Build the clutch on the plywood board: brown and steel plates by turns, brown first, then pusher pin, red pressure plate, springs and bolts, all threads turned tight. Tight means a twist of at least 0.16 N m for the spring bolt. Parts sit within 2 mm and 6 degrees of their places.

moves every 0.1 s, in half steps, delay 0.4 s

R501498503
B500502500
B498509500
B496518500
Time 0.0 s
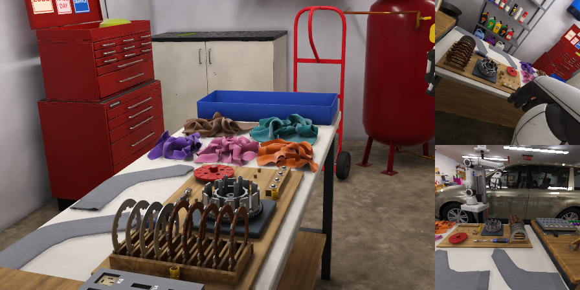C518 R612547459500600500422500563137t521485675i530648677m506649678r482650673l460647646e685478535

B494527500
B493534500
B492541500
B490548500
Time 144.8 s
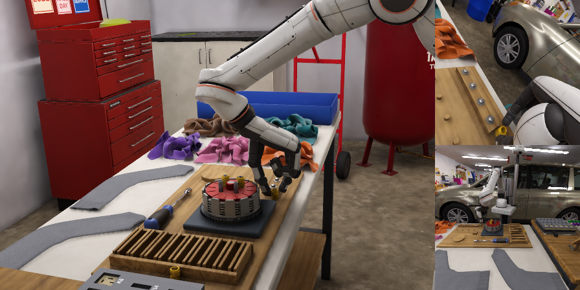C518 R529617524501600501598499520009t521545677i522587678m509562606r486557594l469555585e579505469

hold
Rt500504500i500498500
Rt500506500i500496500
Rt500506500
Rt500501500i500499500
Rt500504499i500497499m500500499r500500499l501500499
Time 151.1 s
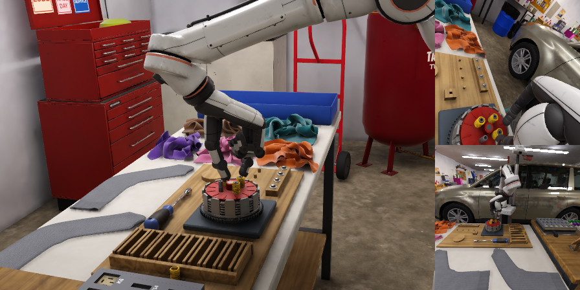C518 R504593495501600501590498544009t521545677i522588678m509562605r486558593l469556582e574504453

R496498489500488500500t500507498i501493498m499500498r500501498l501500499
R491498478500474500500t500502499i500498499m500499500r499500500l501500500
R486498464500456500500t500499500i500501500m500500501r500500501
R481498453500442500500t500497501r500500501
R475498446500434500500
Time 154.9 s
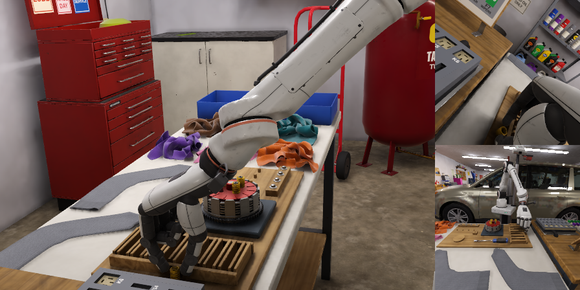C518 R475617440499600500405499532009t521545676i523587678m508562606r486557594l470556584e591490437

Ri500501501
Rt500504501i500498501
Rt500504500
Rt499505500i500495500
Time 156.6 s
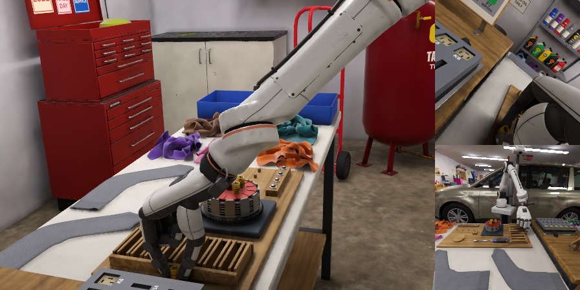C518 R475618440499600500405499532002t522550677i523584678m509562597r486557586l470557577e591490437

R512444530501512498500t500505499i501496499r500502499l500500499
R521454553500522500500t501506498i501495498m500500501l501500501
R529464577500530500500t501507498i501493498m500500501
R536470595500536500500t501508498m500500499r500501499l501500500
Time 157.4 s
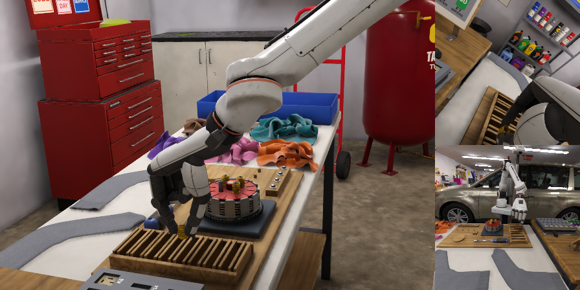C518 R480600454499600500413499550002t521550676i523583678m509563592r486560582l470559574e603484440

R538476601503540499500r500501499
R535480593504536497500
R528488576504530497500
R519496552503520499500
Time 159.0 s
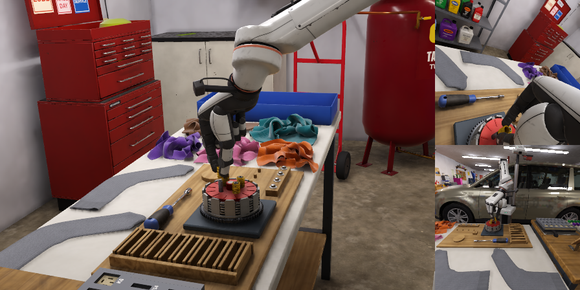C518 R496592497500600501456499590003t520550677i522584678m510563593r486560583l469558575e606483446

R504520502
R504518500
R503514499
R502508501
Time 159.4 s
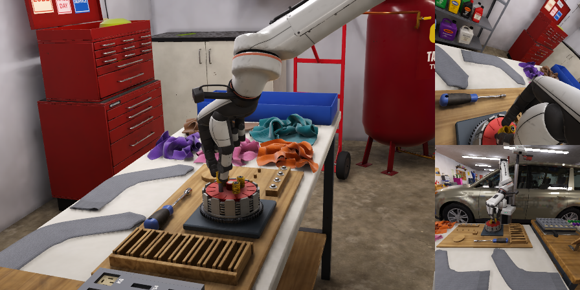C518 R496595497500600501456499590003t520549677i523583678m510563595r486560584l470558576e605484446

hold
hold
hold
Rt500503499i500498499
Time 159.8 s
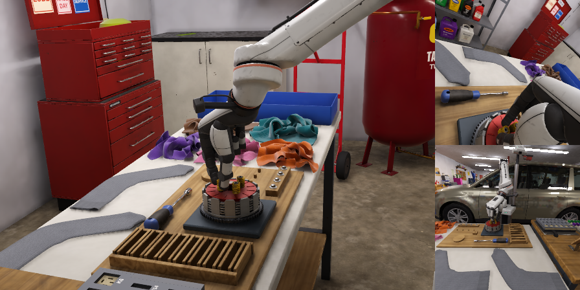C518 R496600497500600501456499590003t520549677i523583678m510563595r486560584l470558576e603485447

Rt500499500i500499500
Ri500501500
Rt500498500i500502500
Rt500498500i500503500
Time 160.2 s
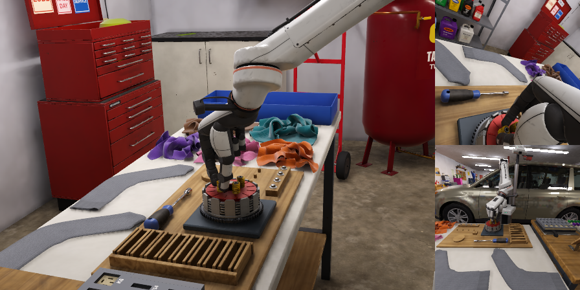C518 R496600497500600501456499590003t520549677i523584678m510563595r486560584l470558576e603485447

Rt500497500
Ri499503500m500500503r500499503l500499502
Rt501499500m500498505r500498506
Rm499499507r500498506l500499502
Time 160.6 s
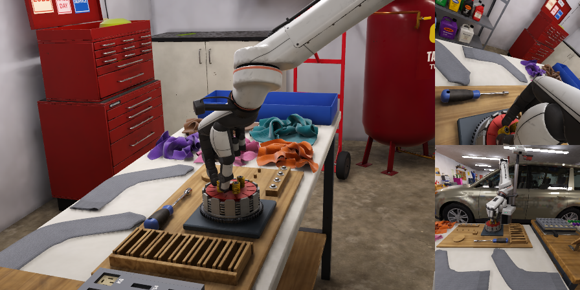C518 R496600497500600501456498590006t520547677i523586678m510563595r486560584l470558576e603485447

Rm499499505r500498504l500500502
R503490499r500500503l500500502
R503480499m500500503r500500503l501500502
R502470501l501500502
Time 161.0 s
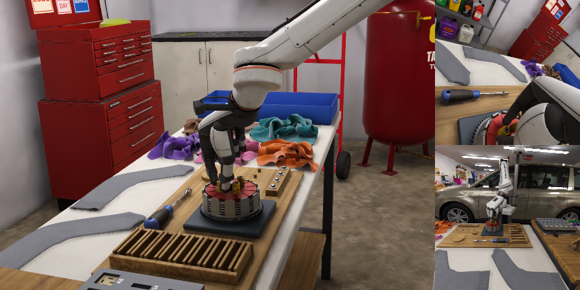C518 R496600497500600501456498590009t520545677i522588678m510562599r486558588l469557578e603485447

R502468501l500500502
R502474501l500500503
hold
hold
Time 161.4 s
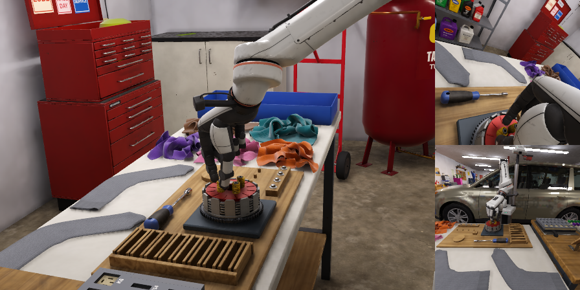C518 R496597497500600502456498590009t521545677i522589679m509561604r486557593l470556581e604484447

Rl501499501
hold
R503494499
R503486499
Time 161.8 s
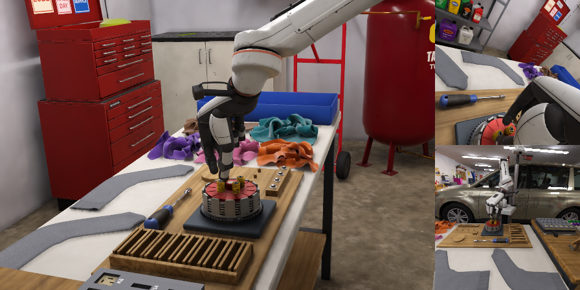C518 R496593497500600502456498590009t521545677i522589679m509561605r486557593l469556584e606484446

R502480501
R504480502
R504486502
R502492501
hold
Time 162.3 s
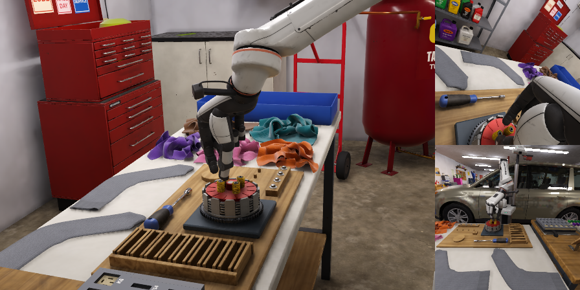C518 R496592497500600502456498590009t521545677i522589679m509561605r486557594l470555584e606483446

R503498499
hold
Rt500498500i499503500
Rt500486503i498517503
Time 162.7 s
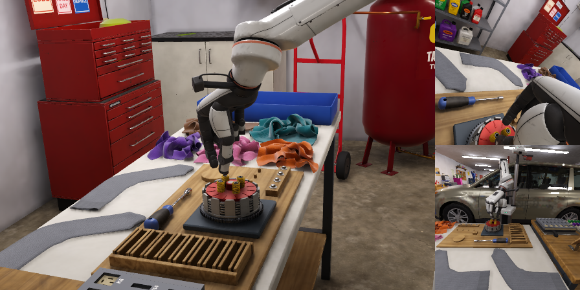C518 R496589497500600502456498590009t521545677i522589679m509561605r486557594l470555584e607483446

Rt500466503i499533502
Rt500450499i498548498
Rt501460497i500537496
Rt501473495i501524495
hold
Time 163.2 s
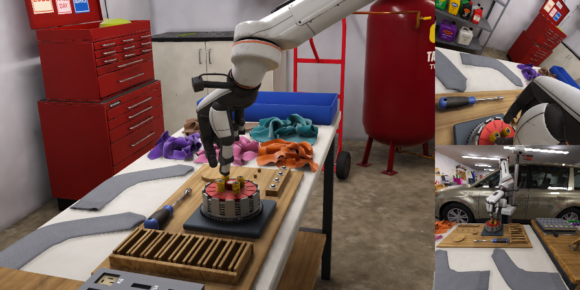C518 R496590497500600502456498590034t521529680i521607681m509562605r486557594l470555584e607483446

hold
Rt500498500
hold
Rt500505502i500496502
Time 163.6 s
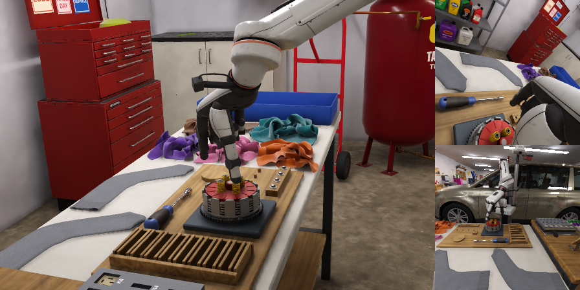C518 R496590497500600502456498590097t521486675i521647676m509562605r486557594l470555584e607483446

R505498503500502500500t500513501i500486502
R506500505500506500500t500516501i500482502
R507500508500510500500
R509500509500512500500t500509500i500491500
R514502511500516500500t500511500i500489500
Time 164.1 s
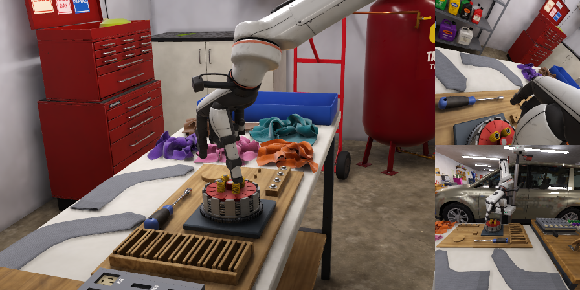C518 R496590497500600502456498590098t521485675i521648676m509562605r486557594l470555584e607483446

R519504516500524500500t500513500i500489500
R522504519500528500500t500512500i500490500
R522504519500530500500t500510499i500489492
R523504522501532498500t500509494i500489486
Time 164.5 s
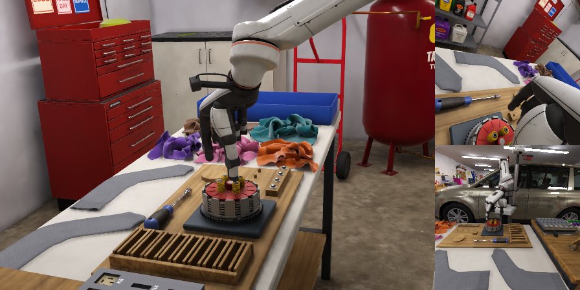C518 R497590499500600501464499593069t521504677i521626678m509562605r486557594l470555584e606483446

R524506523501534498500t500510487i502489480
R524508523501534498500t500508485i502490486
R525506526500536500500t500503492i502489494
R525506526500536500500t502506490i502490499
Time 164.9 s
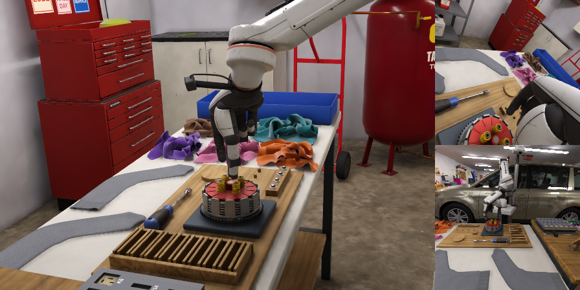C518 R502591503499600501485499599045t521519676i521609673m509562605r486557594l470555584e603485447

R526506524501536498500t502510493i501489500
R526506524501536498500t502511495i501494500
R524506525501534498500t501508499i500496500
R524506525501536498500t501505500
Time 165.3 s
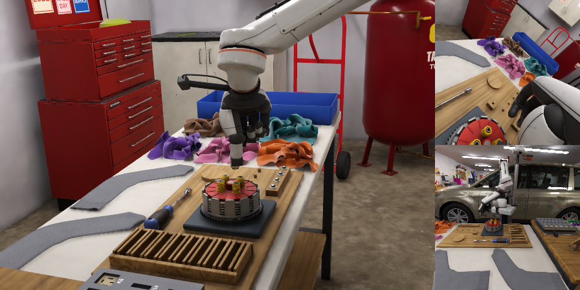C518 R507593508500600501512499599029t522529661i524595657m509561605r486557594l470555584e599486449

R524506525500536500500t500507500
R526506524500536500500t500500498i501495498m500500499l500500499
R526504524498534499500t500499500i500499500m500501500l500500501
R525506526499536497500t500503500l500500501
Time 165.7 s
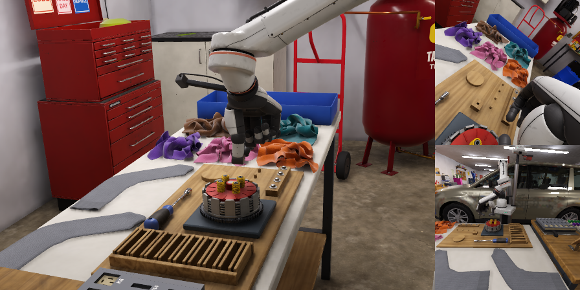C518 R512594514500600502539498592013t524541655i525588657m509561605r486557594l470555584e594489452

R524506525501536498500t501506499i501496499m500500499r500500499l500500499
R524508525500536500500t500501500i500500499m499500500l500500499
R526508524500536500500t500501500i500501500m500500501r500500501l501500500
R525512526500536500500
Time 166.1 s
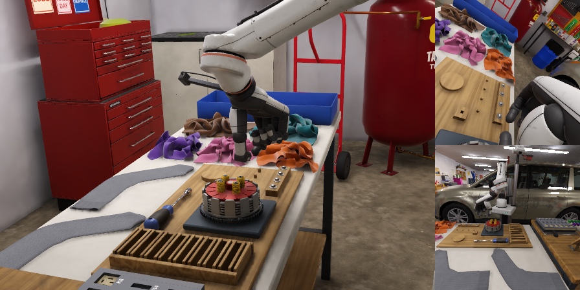C518 R517596518500600501560499580009t524543654i525585656m509561604r486557593l470555584e591492455

R524514525500534500500m500500501
R522518524498532499500
R521524521498530499500
R520528519501526498500
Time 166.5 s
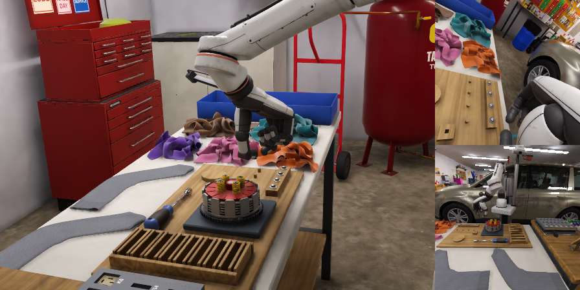C518 R522598524501600501582499558006t524547654i526586656m509562605r486557593l470555584e585497462

R519530516500524500500
R515532514500520500500
R511532510500512500500
R506530505500508500500
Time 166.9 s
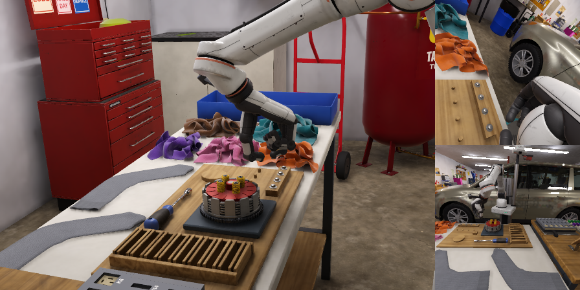C518 R527603529501600500593499536006t525547654i526586657m509562605r486557594l470555585e582502467

R507528503500506500500
R505522503
R504516502
R503512499
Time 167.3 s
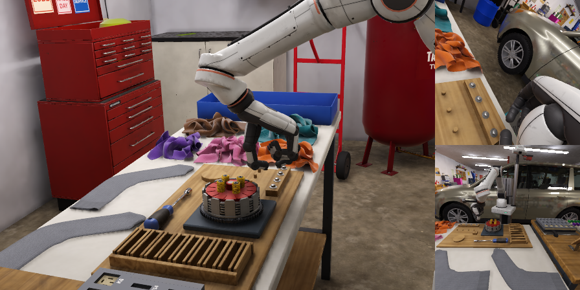C518 R529609532502600500597498525005t525547654i526586657m509562606r486557594l470555585e580505471

R501508498
R501504498
hold
hold
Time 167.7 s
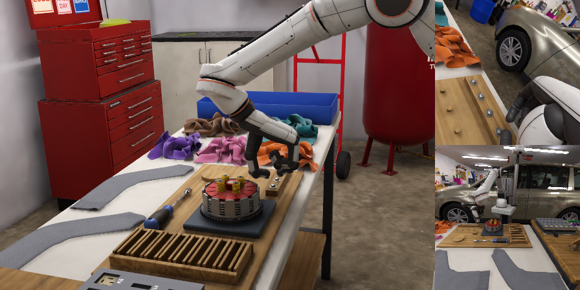C518 R530615532502600500598498522005t525547654i526586657m509562606r486557594l470555585e578507472

R502502501
R502508501500502500500
R503516499
R503522499501500503500
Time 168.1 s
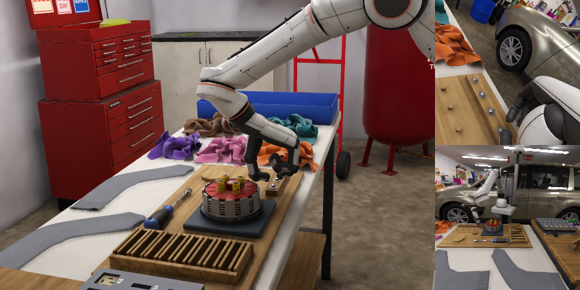C518 R530616532502600500597498522005t525547654i526586657m509562606r486557594l470555585e578507472

R503518499501500503500
R503510499
R500504500
hold
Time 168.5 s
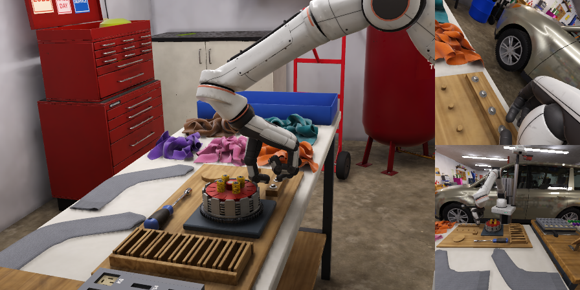C518 R530619532502600500598498521005t525547654i526586657m509562606r486557594l470555585e577509473

hold
hold
Rt500505500i500496500
hold
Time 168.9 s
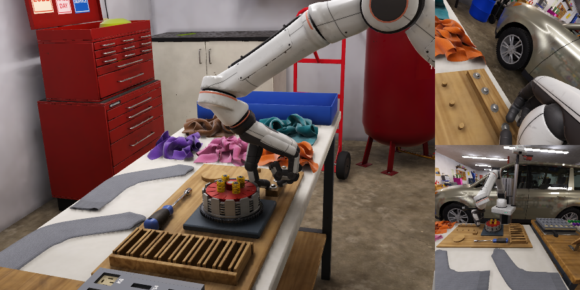C518 R530621532501600501598499521005t525547654i526586656m509562606r486557594l470555585e577509473

Ri500496500
Rt500499499i500499500
Rt500502498i500497499m500500498r500500498l500500498
Rt501505498i501495498m500499495r500500496l500500496
Rt501506498i501494498r500500496l501500496
Rm500500495r500500496l501501496
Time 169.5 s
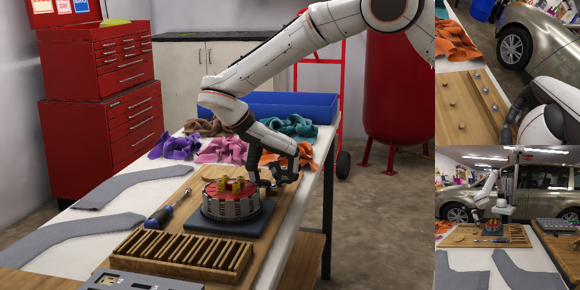C518 R530621532501600501598499521002t524550655i525584656m509562605r486557594l470555585e577509473

Rt501507497m500500495r500500496l501501496
Rr500500496
Rm500500496r499501496l500501497
Rm500500496r499501496l500501497
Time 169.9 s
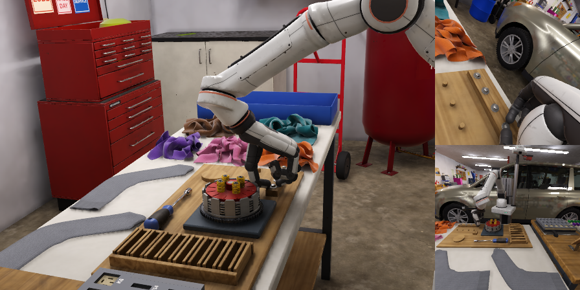C518 R530621532501600501598499521001t525550655i526584656m509561601r486557590l470555581e577509473

R501498498
Rm500501496r500501497l500501497
R503494499
R503490499i501493497m500502498r500502498l500501498
